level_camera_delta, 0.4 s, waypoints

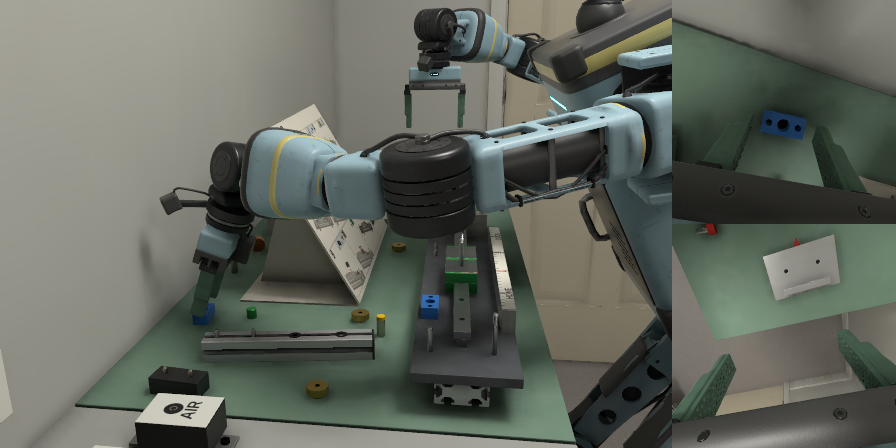R 214 201 1465, 0 100 0, -99 0 17, 102. L -206 374 899, -34 94 3, 9 0 100, 60. Base. Camera 1268, -1 28 96, 100 3 0

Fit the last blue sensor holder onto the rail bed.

R500500500501500500500 L495514501500500499500 B500500500
